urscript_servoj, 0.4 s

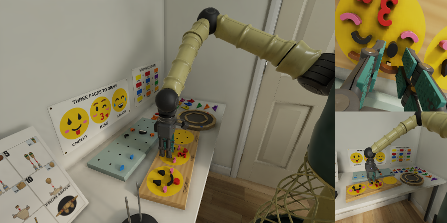R joints 124 44 34 115 -78 -54 -99, 662 -267 60, 0 0 -100, 43 90 0, 28. Torso joints 568. Base. Camera 751 277 510, -15 -89 -43, -99 16 0
servoj([2.1665, 0.7724, 0.6020, 2.0102, -1.3627, -0.9382, -1.7291])
rq_move(192)
set_torso([0.568])
set_base([0.000, 0.000, 0.0000])

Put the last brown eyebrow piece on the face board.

servoj([2.1633, 0.7745, 0.6018, 2.0081, -1.3583, -0.9380, -1.7366])
rq_move(214)
set_base([0.000, 0.000, -0.0001])
